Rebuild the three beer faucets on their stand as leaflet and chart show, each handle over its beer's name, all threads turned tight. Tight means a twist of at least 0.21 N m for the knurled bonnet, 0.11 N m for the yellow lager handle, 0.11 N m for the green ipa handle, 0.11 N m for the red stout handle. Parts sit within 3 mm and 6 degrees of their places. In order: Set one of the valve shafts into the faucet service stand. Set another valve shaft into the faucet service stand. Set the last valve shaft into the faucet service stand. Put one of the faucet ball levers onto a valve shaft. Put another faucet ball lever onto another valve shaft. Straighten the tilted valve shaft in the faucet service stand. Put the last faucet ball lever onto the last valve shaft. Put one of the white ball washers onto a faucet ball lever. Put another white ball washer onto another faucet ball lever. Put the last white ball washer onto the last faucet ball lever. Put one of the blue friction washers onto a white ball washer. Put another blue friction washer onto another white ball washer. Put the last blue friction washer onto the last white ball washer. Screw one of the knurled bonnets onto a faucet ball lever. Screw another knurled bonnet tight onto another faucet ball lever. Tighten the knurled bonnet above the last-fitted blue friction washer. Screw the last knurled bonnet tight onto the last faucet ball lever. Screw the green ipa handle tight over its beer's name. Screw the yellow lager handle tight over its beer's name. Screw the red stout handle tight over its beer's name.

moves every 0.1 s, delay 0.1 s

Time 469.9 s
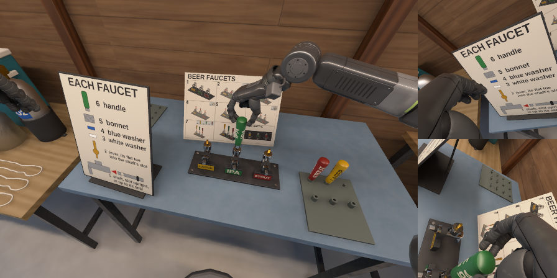C546 R525591357500600499412501547031t514524624i524571625m506570624r490541558l478541553e610550302 L419551303500600500517500401096t515512623i521394624m504394625r487393622l472396602e368552253 E491545

R501499499500447500500i500499500m500500501r500500502l500500502
R500498499500442500500
R499499499500440500500e457504529
R500499499500440500500t501501500i500498500m501499500r500499507l501498506
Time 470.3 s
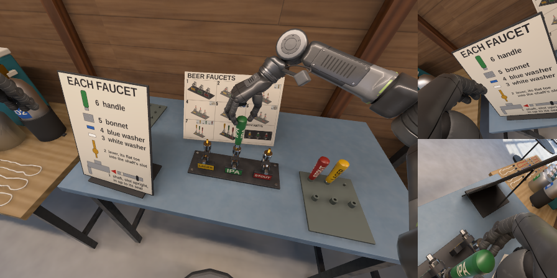C546 R525590357500600500403500475032t514523624i524571625m506570625r490541560l478541554e601553310 L419550303500600500517500401096t515512623i521394624m504394625r487393622l472396602e368551254 E491545

R500498499500460500500t501502500i500499500l501498505
R500500498500488500500t502515497i499493499m500493498r500500503l501499502
R502499498500520499500t503530490i498485496m499486495r500501498l500500498e518498491
R502500498500544499500t505542480i497478492m499480491r500500497l501500497
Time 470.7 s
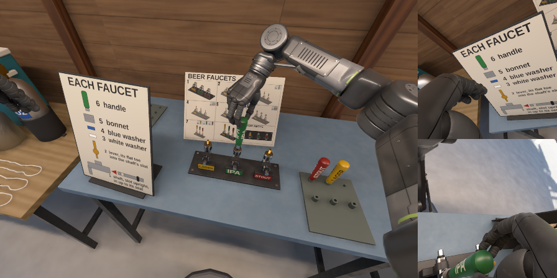C546 R525590357500600500421500439025t515527624i524568625m506566624r490540565l479539559e589553316 L419551303501600500517500401096t515512623i521394624m504394625r487393622l472396602e368552253 E491545

R502500498500557499500t505538482i497481493m500484493r500500497
R501500498501561500500t505535485r500500497l501501498e542492470
R500500498501557500500t505531488i498483495m500486495r500500497l500500498
R500500498501553501500t505525491i498487496m499488496r500500497l500500498
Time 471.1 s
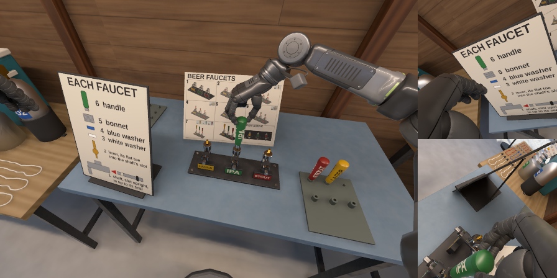C546 R525590357501600500400501509023t513529624i524567625m506566624r490540561l479540555e603551308 L419550303500600500517500401096t515512623i521394624m504394625r487393622l472396602e367551253 E491545

R500500499500548501500t504517495i498491498m499492498r500500497l500500498
R500500499500547500500t504511498i499494499m500495499l500501498
R499501498500547500500t503507498i499496499m501497499r500501498l500501498
R499501498501549500500t502505499i499497499m501498500
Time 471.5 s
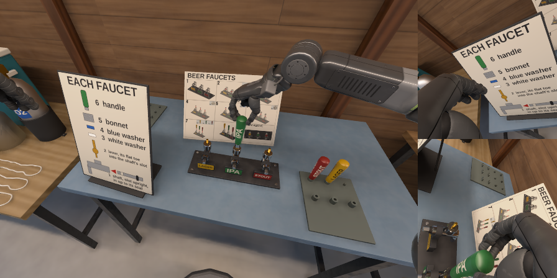C546 R525589357500600499427501568025t514527624i524568625m506566625r490540558l479540553e610547302 L419550303500600500517500401096t515512623i521394624m504394625r487393622l472396602e368551254 E491545

R499501498501551500500t502504499m500499500r499502500l500501500
R499501498500554499500t503509498i499494499m500496499
R500501499500557499500t503517495i499491498m500492497l500500501
R500500499501551499500t504525491i498486496m500488495
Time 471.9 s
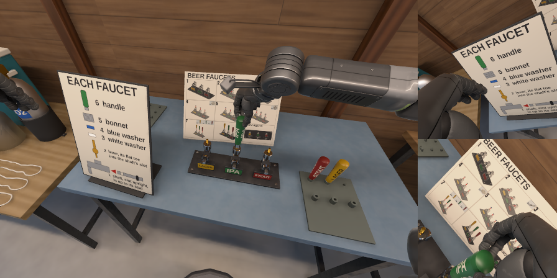C546 R525590357499600499489501599025t515527624i524568625m506567625r490542558l478541552e605543306 L419550303500600500517500401096t515512623i521394624m504394625r487393622l472396602e368551254 E491545

R500500499501532499500t504525492r500501499l500500499
Rm499489496
Rt504524492i498487497r500501498
Rt504522493i499488497m500490497
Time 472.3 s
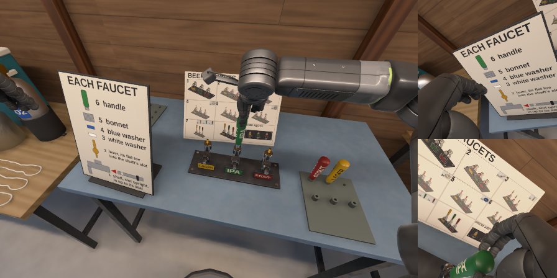C546 R525590356499600500526500596024t515528624i524568625m506566624r490543557l478541552e596542312 L419550303500600500517500401096t515512623i521394624m504394625r487393622l472396602e368551254 E491545

Rt503518495i499490498m500492498
R500500500500497500500t501507498i499496499m500497499r500500501
R500500500500492500500t499500500i499500500m499500500
R500501500500474500500t500499500i500501500m500501500e519501488
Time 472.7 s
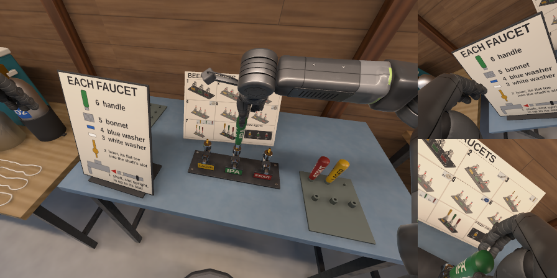C546 R525590357499600500524500597025t515527624i524568625m506566625r490543557l478541551e596542312 L419550303500600500517500401096t515512623i521394624m504394625r487393622l472396602e368551254 E491545

R500501499500455500500t500499500i500502500m500502500
R501500499500446500500t500499500i500502500m500502500
R502499499500447500500
R501498500500449501500i500499500m500500499
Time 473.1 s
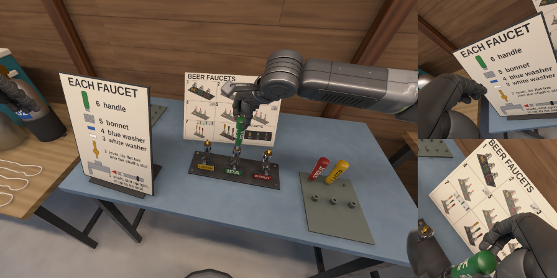C546 R525591357500600499467501594030t515525624i524570625m505569625r490543557l478541551e606545306 L419551303500600500517500401096t515512623i521394624m504394625r487393622l472396602e368552253 E491545

R500498501500451501500i500499500
R500498501500452501500
R500498500500453501500
R500499500500452501500
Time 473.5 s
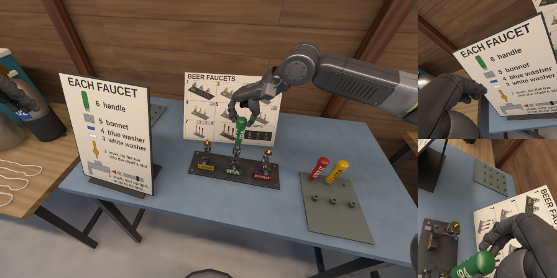C546 R525591357501600499416501554030t515524624i524570625m505569624r490543557l478541551e610549302 L419551303500600500517500401096t515512623i521394624m504394625r487393622l472396602e368552253 E491545

R500499500500449501500
R501499500500444500500
R500499499500441500500
R500499499500439500500e453502529
